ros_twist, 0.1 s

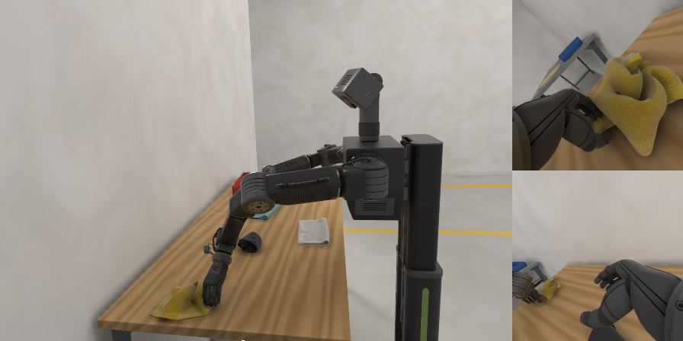R 528 -225 196, -8 85 -53, 100 10 0, 51, tips 13 7 104, 18 71 106, 3 71 105, -11 71 103, -23 70 93. L 555 207 13, 2 8 -100, -20 -98 -9, 26, tips 13 -22 103, 18 -60 105, 3 -62 104, -10 -59 102, -23 -61 92. Base. Camera 182 1235 676, 19 -96 -22, -98 -18 -6

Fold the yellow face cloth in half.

right_twist: {linear: {x: 0.000, y: 0.000, z: 0.000}, angular: {x: 0.00, y: 0.00, z: 0.00}}
right_gripper: {position: 0.051}
right_thumb: {thumb_x: 0.000, thumb_y: 0.000, thumb_z: 0.000}
right_index: {index_x: 0.000, index_y: 0.000, index_z: 0.000}
right_middle: {middle_x: 0.000, middle_y: 0.000, middle_z: 0.000}
right_ring: {ring_x: 0.000, ring_y: 0.000, ring_z: 0.000}
right_little: {little_x: 0.000, little_y: 0.000, little_z: 0.000}
left_twist: {linear: {x: 0.002, y: 0.009, z: -0.004}, angular: {x: 0.00, y: 0.00, z: 0.00}}
left_gripper: {position: 0.012}
left_thumb: {thumb_x: 0.000, thumb_y: 0.000, thumb_z: 0.000}
left_index: {index_x: 0.000, index_y: 0.015, index_z: -0.003}
left_middle: {middle_x: 0.000, middle_y: 0.011, middle_z: 0.001}
left_ring: {ring_x: 0.000, ring_y: 0.011, ring_z: 0.000}
left_little: {little_x: 0.000, little_y: 0.000, little_z: 0.000}
cmd_vel: {linear: {x: 0.000, y: 0.000}, angular: {z: 0.00}}
